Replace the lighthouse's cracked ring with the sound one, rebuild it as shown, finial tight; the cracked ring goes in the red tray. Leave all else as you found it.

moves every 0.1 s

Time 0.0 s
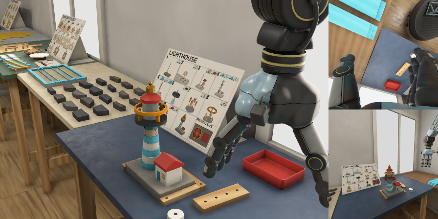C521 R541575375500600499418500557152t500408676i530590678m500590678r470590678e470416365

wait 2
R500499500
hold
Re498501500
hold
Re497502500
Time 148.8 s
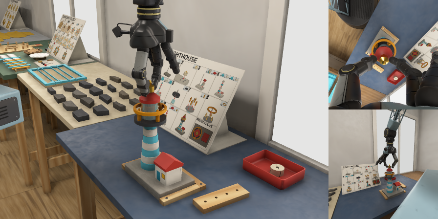C521 R489571483500600500530500595033t500471676i530624657m500527678r470624657e423421434

R500500500500450499500
R499500499500451500500
R500499500500451500500e510506479
R500500500500450500500
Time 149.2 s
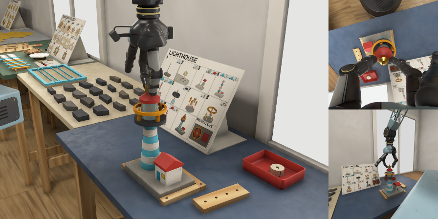C521 R489571483500600500461500592033t500471676i530624657m500527678r470624657e426423427

R501501500500449500500
R500500500500448500500
R500500501500447500500
R500500500501452500500t500503500m500497500e514513472
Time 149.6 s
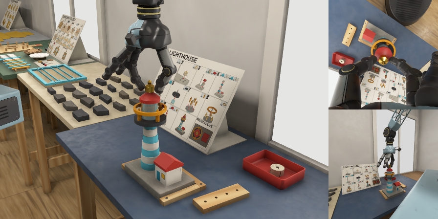C521 R489571483500600500409500541033t500471676i530624657m500527678r470624657e431426418

R500500500501464500500t500504500m500495500
R500500500500479500500t500504500
R499500500500491500500t500504500m500495500
Rt500504500m500495500
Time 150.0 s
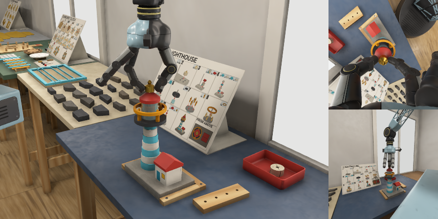C521 R489571483500600500400500506024t500475676i530624657m500522678r470624657e435430411

Rt500504500m500495500
Rt500506498i500498502m500491496r500498502
R500500500500510500500t500513495i500494505m500479491r500493506
R500500500500531500500t500520491i500493506m500470485
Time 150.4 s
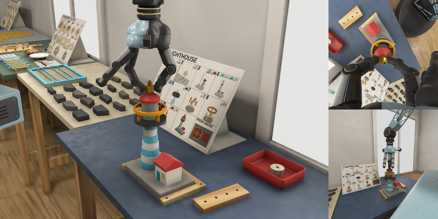C521 R489571483500600500401500510019t500477675i530622659m500519678r470622659e434429412

R500500500499547500500t500519492i500492506r500492506
R500499501499553500500t500519492i500492506m500470486r500492506e486487527
R501499500500553500500i500492506r500492506
R501499500500552500500i500492505r500492505
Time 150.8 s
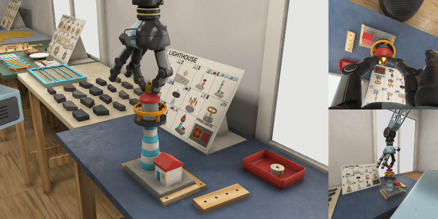C521 R489571483500600500431500572018t500478675i530613666m500519677r470612667e429424422

R501499500500551500500i500492505r500492505
R501499500500550500500i500492505r500492505
R501499499500550500500i500492505r500492505
R501499499499550500500i500492504e493496516
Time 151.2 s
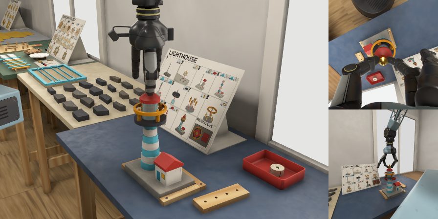C521 R489571483500600501495499600018t500478675i530603673m500519677r470602673e425421431

R501499499499549501500
R501499499500548501500i500495502r500499500
R501500499500548500500
R501500498499548500500i500497501r500499500
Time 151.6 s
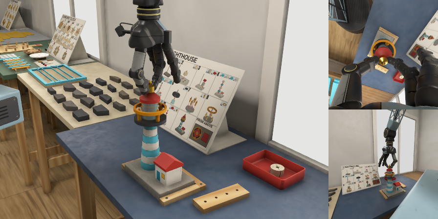C521 R489571483500600501560500580018t500478675i530596675m500519677r470599675e422420437

R501499498499548500500r500497501
R501500498499548501500
R500500498500548501500r500497501e497499508
R500500498500548501500
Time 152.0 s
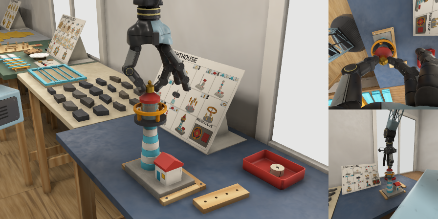C521 R489571484500600500597500524018t500478675i530594676m500519677r470596676e420419442

R500500497500548500500
R500500498499548500500
R500500498499547501500
R500500498500546501500
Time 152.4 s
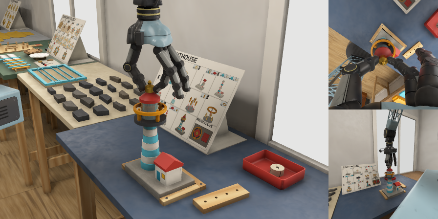C521 R490571483500600500590500457018t500478675i530594676m500519677r470595676e418419447

R499500498500546501500e498499505
R499500498500546501500
R499500498500546501500
R499500499500546500500
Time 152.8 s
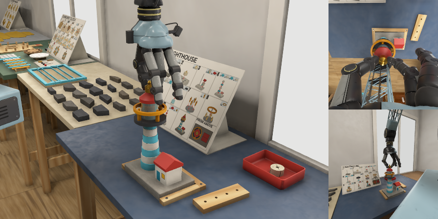C521 R490571483500600500545500411018t500477675i530594676m500519677r470595676e417418449

R499500499500546500500
R499500499500546501500
R499500499500546501500
R499500499500546501500e498500505
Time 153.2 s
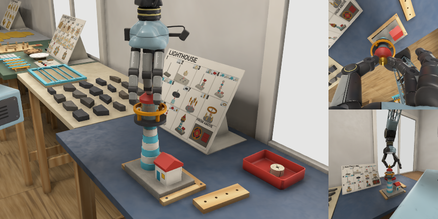C521 R490571483500600500481500402018t500477675i530594676m500518677r470595676e416418453

R499500500500546500500
R499500500500540500500t500511496m500483493
R499500500500528500500t500501500m500498500
R500500500500516500500t500499500m500501500
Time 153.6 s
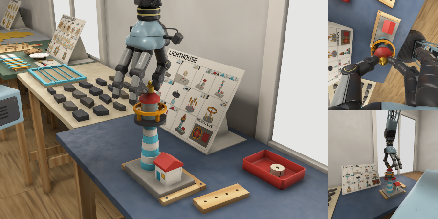C521 R489571483500600500433500426019t500477675i530594676m500519677r470595676e415418455

R500500500500507500500
R500500500500494500500t500499500
R500500500500475500500m500500499
R500500500500460500500t500496500i500502499m500504500r500502499
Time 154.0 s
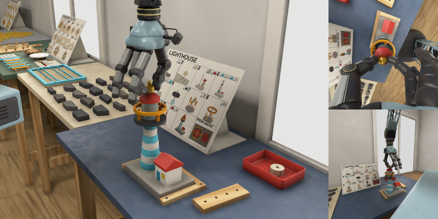C521 R489571483500600500439500421023t500475675i530594676m500521677r470595676e415418455

R500500500500454500500t500496500e504500490
R500500500500454500500
R500500499500454500500t500499500i500513493m500503500r500514493
R500500500501454500500i500517491r500517491
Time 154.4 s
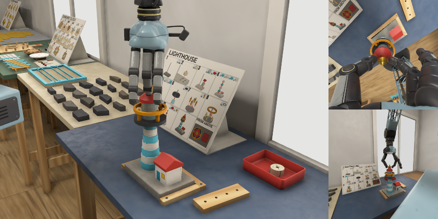C521 R490571483500600500499500400030t500471676i530598674m500525678r470600674e416418452

R499500501501454500500i500521487r500516490
R500500500500454500500i500516489r500514490
R500500500500453499500i500511492r500512491
R500500500500452499500i500507495r500508493e504501489
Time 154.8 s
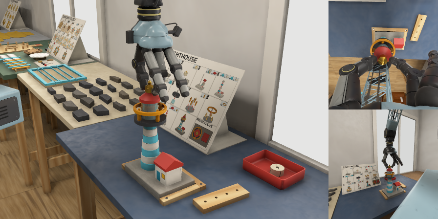C521 R490571483500600500561500421032t500471676i530621660m500526678r470621661e417418449

R499499500500452500500
R500499499500453500500i500501499r500503497
R500500500500453500500t500499500i500501499r500503497
R500500500500453500500i500502498r500503497
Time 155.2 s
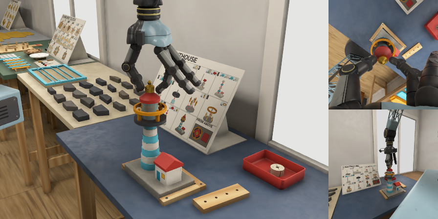C521 R489571483500600500597500477032t500471676i530623659m500527678r470620661e419419445

R500500500500452500500r500503497
R500500500500452500500r500503497
R499500500500453500500i500503497r500506495e506502486
R500500500500453500500
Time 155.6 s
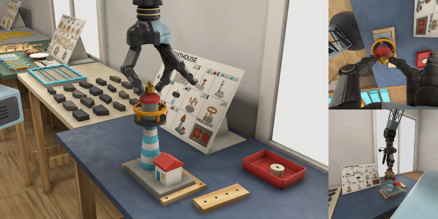C521 R489571483500600500590500544033t500470676i530623659m500526678r470619662e421419441

R501500499500453500500r500505496
R500500500500452500500r500503497
R499500500500451500500
R500500500500450500500
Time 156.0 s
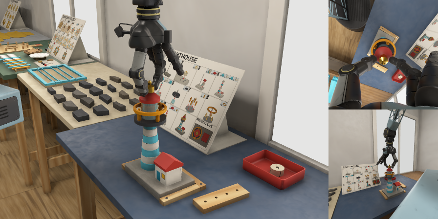C521 R489571483500600500542500591033t500470676i530623659m500527678r470624657e423420436

R500500500500450500500e508505482
R500500500500451500500
R500500499500451500500
R500499500500450500500
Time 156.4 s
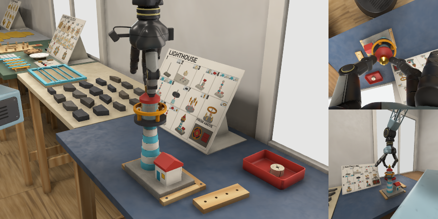C521 R489571483500600500473500596033t500470676i530622659m500527678r470625657e426422429

R500500501500450500500
R500500500501449500500e512509475
R500500500501448500500
R500500499500447500500i500502498
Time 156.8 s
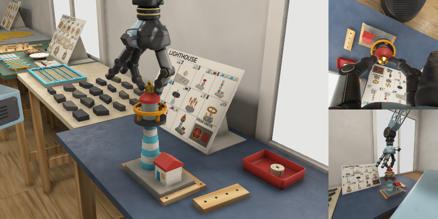C521 R489571483500600500415500553033t500470676i530622659m500527678r470625657e430426419

R500500500500455499500t500504500m500497500
R500500501500468500500m500496500e510511480
R500500500500483500500t500504500
Rt500504500m500496500
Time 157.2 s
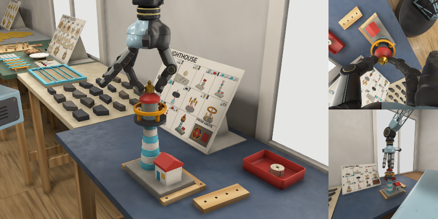C521 R489571483500600500400500507026t500474676i530621660m500523678r470625657e434430411

R499500501500499500500t500504500m500496500
R499500501t500504500
R500500500500501500500t500502499
R500500500500516500500t500510497i500500499m500486495r500495504
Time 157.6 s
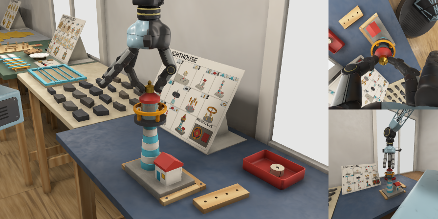C521 R489571483500600500400500506022t500476676i530621660m500521678r470625657e434430411

R500500500500537500500t500517493i500497503m500475489r500493506
R500500500500550500500t500520492i500494505m500470486r500493506
R500500501500553500500t500520492i500493505m500470486r500492506
R500499500500553500500i500493505r500492506e489490524
